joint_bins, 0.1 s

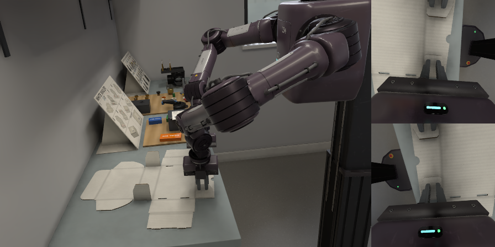R joints 81 33 -117 102 -46 -8 64, 403 -71 881, 0 24 -97, 100 0 0, 14. L joints 75 35 -110 101 -52 -11 61, 402 68 882, 0 -24 -97, -100 0 0, 14. Torso joints 851. Base. Camera 357 945 1476, 9 -92 -38, -99 -6 -8

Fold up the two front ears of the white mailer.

130 140 129 133 131 134 121 33 129 140 129 134 132 133 121 33 128 128 128 128
